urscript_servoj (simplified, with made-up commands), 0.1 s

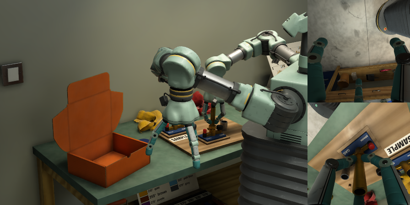R joints 104 43 -114 112 -111 87 -136, 462 -211 100, 0 0 -100, 100 -5 0, 14, tips 0 -13 146, 14 6 146, -14 10 146. L joints 113 20 62 105 18 128 91, 183 581 334, 0 0 -100, 0 -100 0, 142, tips 0 82 147, 71 -41 147, -71 -41 147. Torso joints 393. Base. Camera -419 1669 913, 50 -80 -33, -85 -53 0
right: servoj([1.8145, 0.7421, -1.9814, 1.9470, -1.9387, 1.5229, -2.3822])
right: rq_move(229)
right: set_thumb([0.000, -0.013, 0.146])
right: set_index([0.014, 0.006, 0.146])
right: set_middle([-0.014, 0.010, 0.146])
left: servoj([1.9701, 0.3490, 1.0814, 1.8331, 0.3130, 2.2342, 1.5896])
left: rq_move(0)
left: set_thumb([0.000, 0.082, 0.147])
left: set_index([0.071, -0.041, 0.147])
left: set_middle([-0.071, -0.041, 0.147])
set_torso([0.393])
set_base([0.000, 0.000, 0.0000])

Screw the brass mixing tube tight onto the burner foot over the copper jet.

right: servoj([1.7647, 0.7525, -1.9133, 1.9434, -1.9835, 1.5832, -1.7753])
right: rq_move(255)
right: set_thumb([0.000, -0.001, 0.140])
right: set_index([-0.002, 0.001, 0.137])
right: set_middle([0.002, -0.001, 0.136])
set_base([0.000, 0.000, 0.0004])
